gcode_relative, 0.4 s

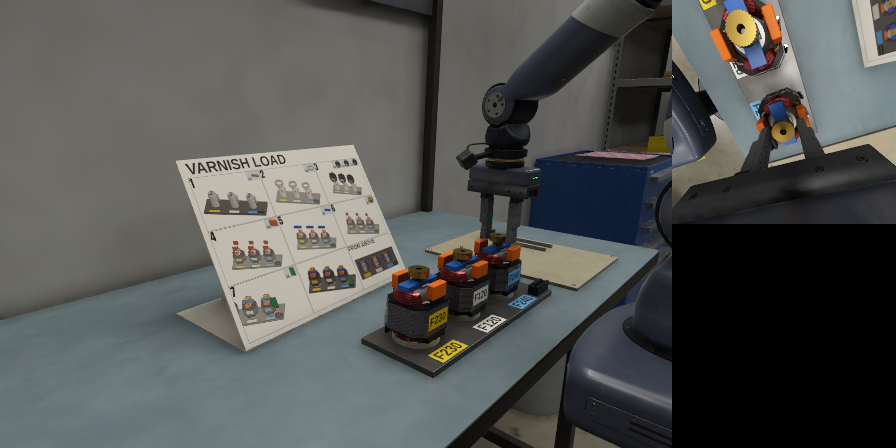R 366 -61 115, 0 0 -100, 100 -5 0, 38. Base. Camera 8 691 331, 70 -67 -25, -70 -72 0

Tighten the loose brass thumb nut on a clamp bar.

G91 G1 X0.0 Y-0.1 Z-0.5 A0.2 B-0.3 C47.8 S37.9
